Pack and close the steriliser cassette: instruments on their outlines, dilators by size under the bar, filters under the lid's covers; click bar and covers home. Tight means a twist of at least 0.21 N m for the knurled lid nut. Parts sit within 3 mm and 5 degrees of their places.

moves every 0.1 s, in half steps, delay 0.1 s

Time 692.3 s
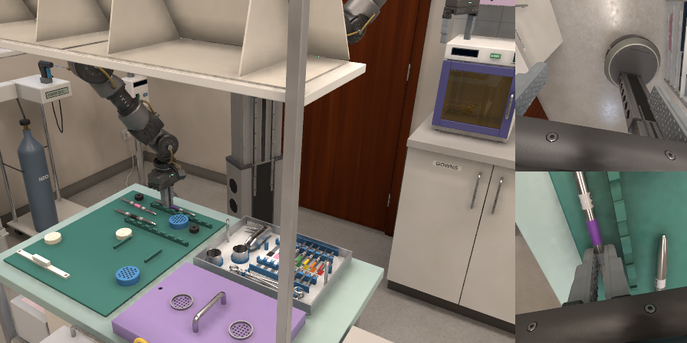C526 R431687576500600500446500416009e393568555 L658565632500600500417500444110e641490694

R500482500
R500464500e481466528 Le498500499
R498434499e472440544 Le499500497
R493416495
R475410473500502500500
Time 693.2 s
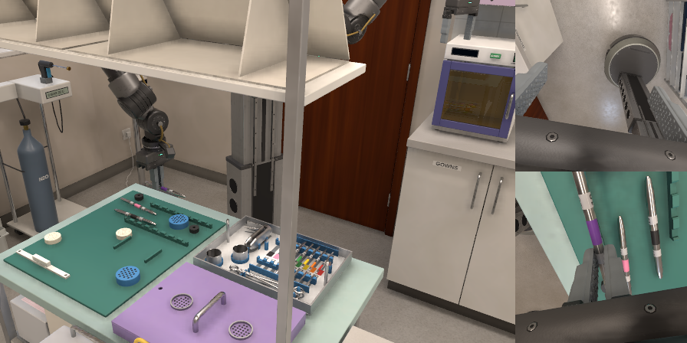C526 R425666568500600500442500419009e385547572 L658565632500600500417500444110e641490694

R570498398500556500500
R594500417500556500500
R607500433499556502500
R612500443499554502500
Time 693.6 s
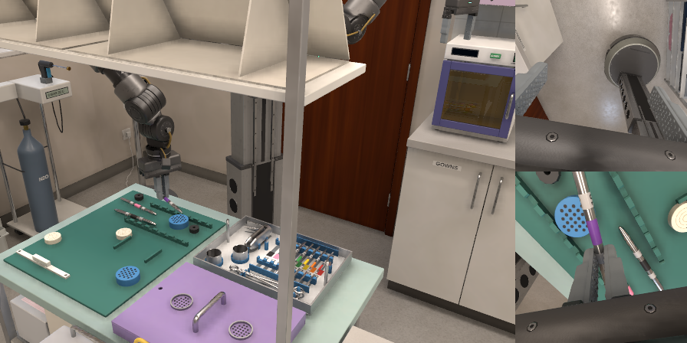C526 R436665549501600500418501443009e390555560 L657565631500600500417500444110e641490694

R614500450499554502500
R616500451500554500500
R618500452500552500500e595566412
R619500458500550500500e602550415
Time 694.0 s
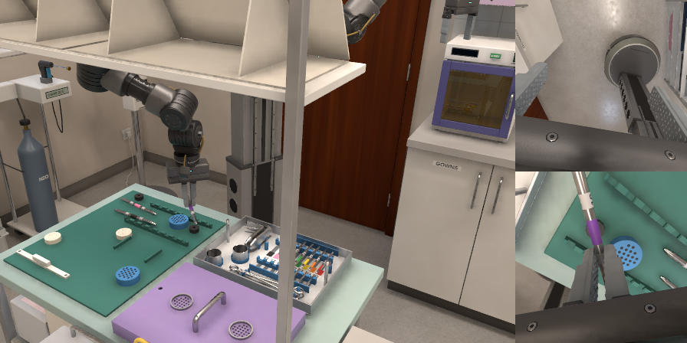C526 R457665539500600500403500475009e402570543 L658565632500600500417500444110e641490694

R621500462500548500500e614530416
R621500465500548500500e620512420
R620500464497546501500e624494425
R620498464497542501500e629482433
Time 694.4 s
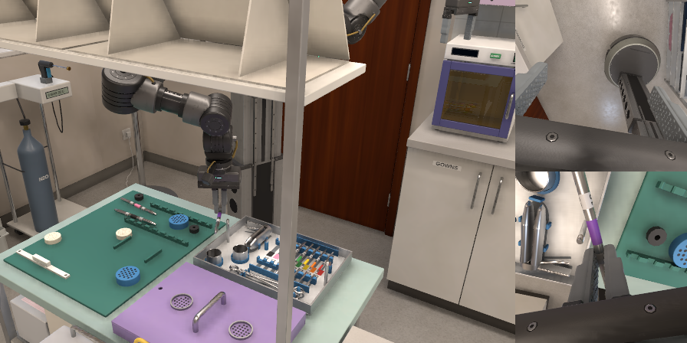C526 R479665531500600501400500507009e423577527 L658565632500600500417500444110e641490694

R618498462500540500500e629470443
R618498460500536500500e628472455
R616500458500534500500e626474465
R616508458498532499500e624486476
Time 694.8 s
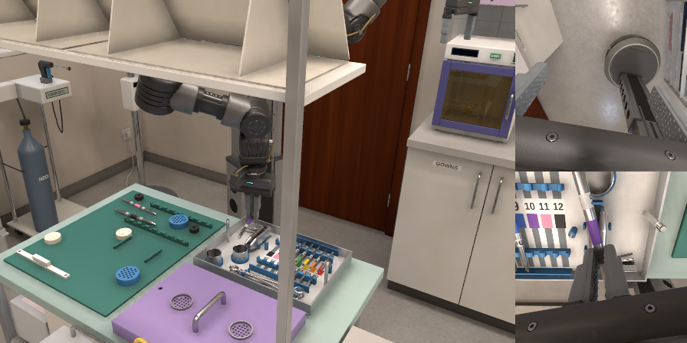C526 R502665523500600500406500533009e447573516 L658565632500600500417500444110e641490694

R605518461498528499500e607498486
R579544470498520499500
R547566481498512499500
R517568492
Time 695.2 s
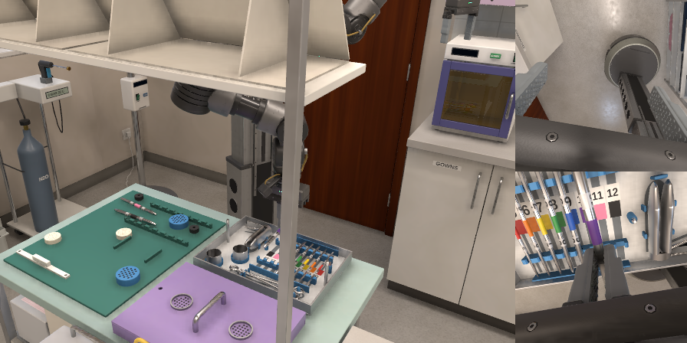C526 R522669516500600500413500550009e468572513 L658565632500600500417500444110e641490694

R504552498498502499500
R497526501
hold
hold
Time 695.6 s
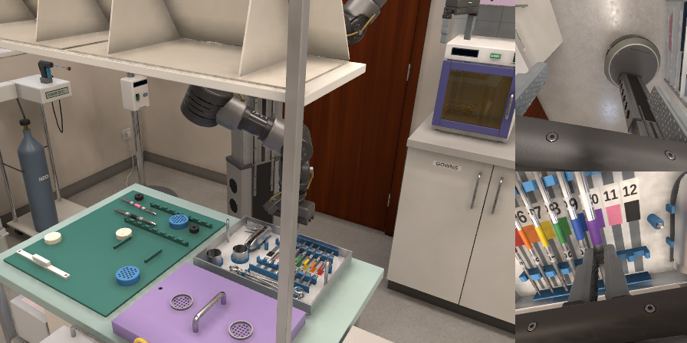C526 R524679515500600499415500552009e472579514 L657565632500600500417500444110e641490694

hold
hold
R500510500
R499520502
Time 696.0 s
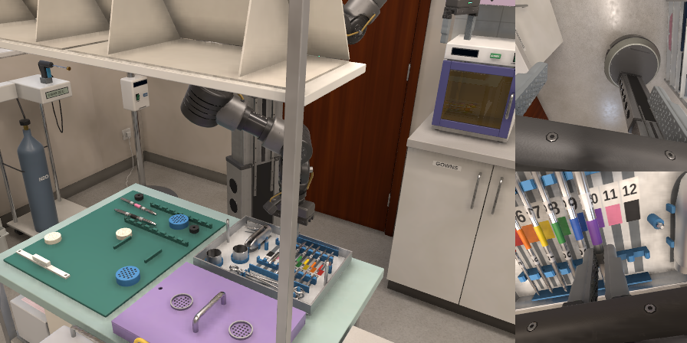C526 R524679515500600499415500552009e472579514 L658565632500600500417500444110e641490694

R499526502
R499522502
R500516500
R500510500
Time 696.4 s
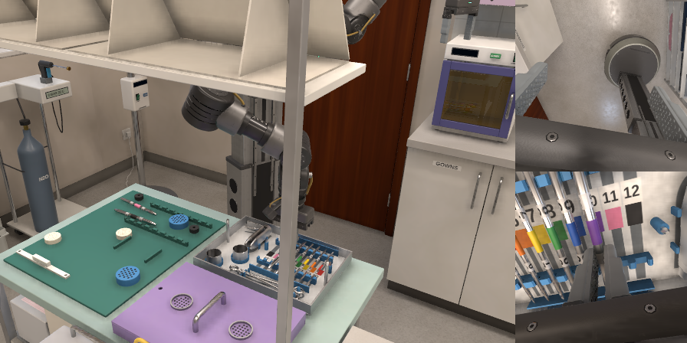C526 R524683515500600499415500552009e472582514 L658565632500600500417500444110e641490694

R500506500
hold
hold
hold
R500502500502500501510
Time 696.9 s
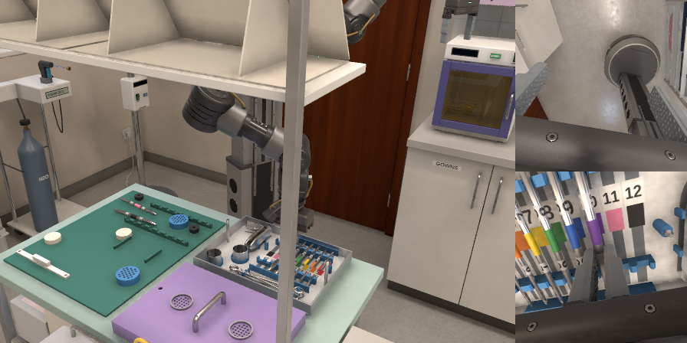C526 R524685515500600499415500552009e472583514 L658565632500600500417500444110e641490694

R500502500502500501504
hold
hold
hold
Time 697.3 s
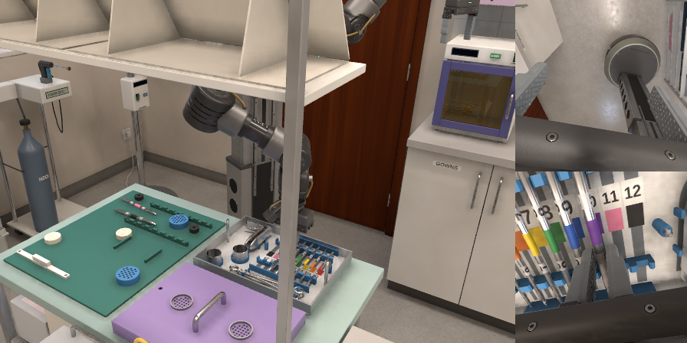C526 R524685515500600500415500552013e473583514 L658565632500600500417500444110e641490694

hold
hold
hold
R500482500
R500462500
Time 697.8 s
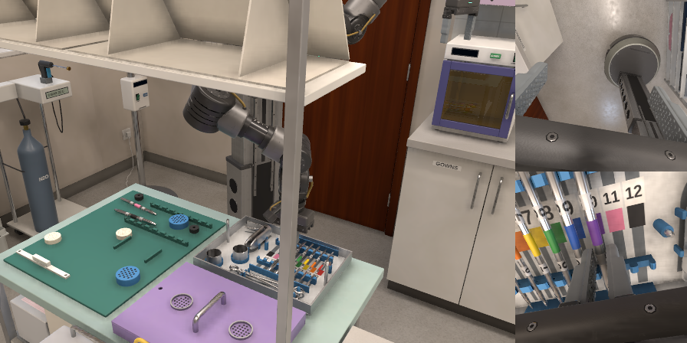C526 R524685515500600500415500552013e473583514 L658565632500600500417500444110e641490694

R498430499
R491412503500498500507e478440490
R460414512500492500500
R424434523500484500514
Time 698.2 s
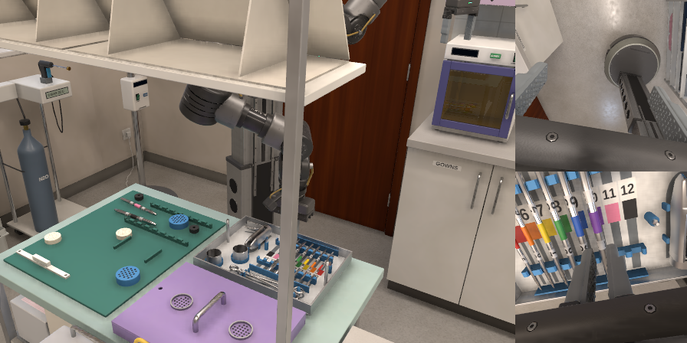C526 R524674515500600500414500552013e470576513 L658565632500600500417500444110e641490694

R391466532500476500500
R377488534500472500505
R374502535502470501500
R375504533502468501500
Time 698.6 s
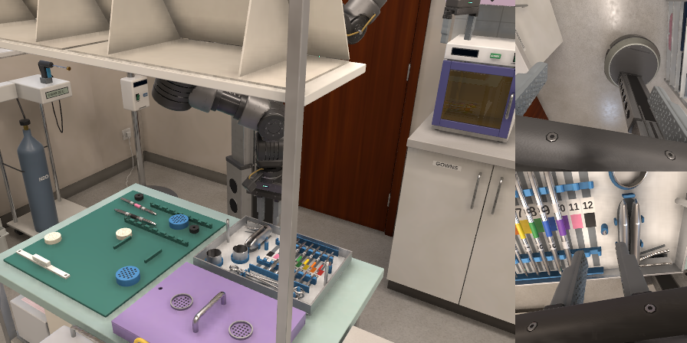C526 R507665520500600499408501540032e452570514 L658565632500600500417500444110e641490694

R375502533502464501500
R375502533500462500500
R375502533500462500500
R375504533500460500503
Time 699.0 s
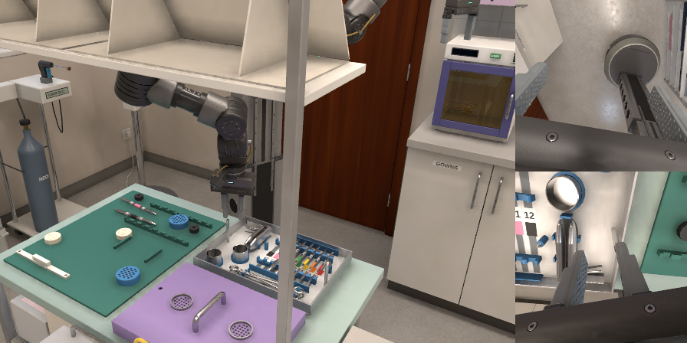C526 R483666526500600500402500518032e429569523 L658565632500600500417500444110e641490694

R375504537502458501500
R377504541500456500500
R381502549500456500500
R385502557500454500500
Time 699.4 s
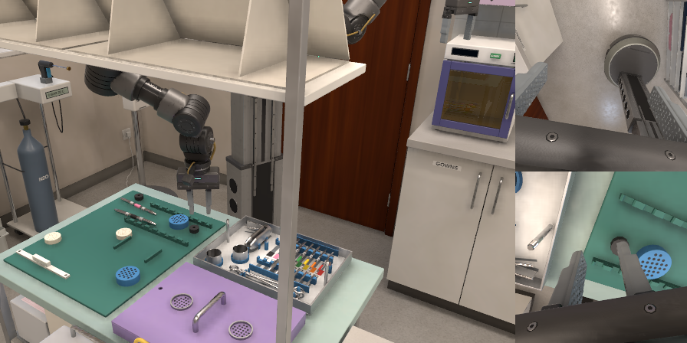C526 R459667533500600500400500491035e406567539 L657565632500600500417500444110e641490694

R387502565500454500500e411476618
R391502570500454500500e420478623 Le497500501
R395502576500454500500e428476633
R400502579500452500500e440474633
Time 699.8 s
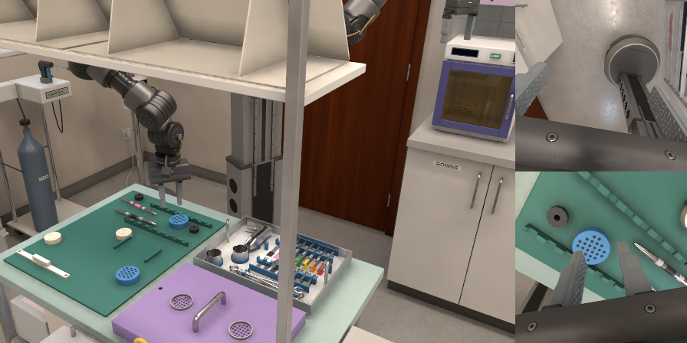C526 R438667545500600500407500462035e389563561 L658565632500600500417500444110e641490694

R402504586500452500500e450472636
R408504587500452500500e462474636
R417502586500456500500e474474630
R428502579500460500500e484480618
